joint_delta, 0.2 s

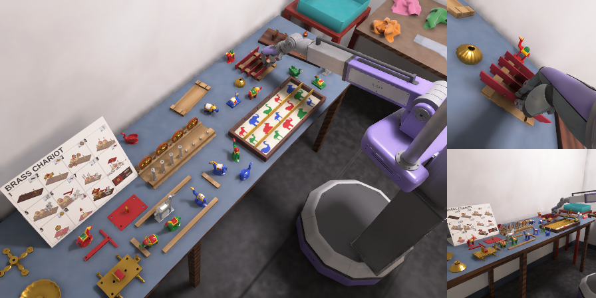R joints -10 79 175 6 -42 -10, 784 165 50, 0 0 -100, 95 30 0, 0, tips 15 40 122, 23 53 121, 5 53 122, -8 28 68, -17 29 61. Torso joints 682. Base. Camera -293 1215 1405, 46 -35 -82, -55 -84 5

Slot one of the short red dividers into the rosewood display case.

R499535493495465507500t503520490i498492496m500490495r500500498l501500502
